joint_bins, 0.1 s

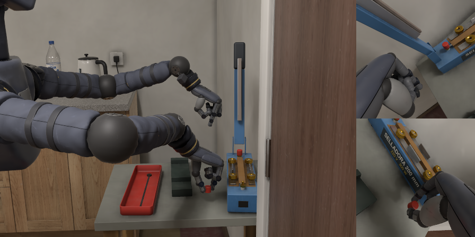R joints 86 35 -99 101 -131 58 -116, 593 -81 52, 3 1 -100, 96 27 4, 4, tips 15 34 124, 15 60 126, 6 44 65, -10 41 58, -21 40 53. L joints 73 43 -59 84 61 -72 21, 669 239 151, 0 0 -100, -97 24 0, 0, tips 21 -44 80, 18 -47 124, 6 -43 74, -10 -40 66, -23 -38 59. Torso joints 677. Base. Camera 374 -1163 525, 13 96 -24, 99 -14 -2

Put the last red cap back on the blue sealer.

133 126 131 117 138 129 120 0 128 128 128 128 128 128 128 128 128 128 128 128 128 128 128 128 128 128 128 128 128 128 0 128 128 128 128 128 128 128 128 128 128 128 128 128 128 128 128 128 128 128
